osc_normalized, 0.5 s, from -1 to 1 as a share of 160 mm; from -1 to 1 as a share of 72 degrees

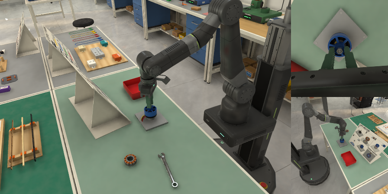R 519 -78 96, 0 0 -100, 64 77 0, 22. Camera 835 759 749, -28 -78 -56, -92 38 -7

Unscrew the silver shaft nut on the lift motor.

[0.003, -0.001, 0.001, -0.002, -0.001, -0.797, 0.60]
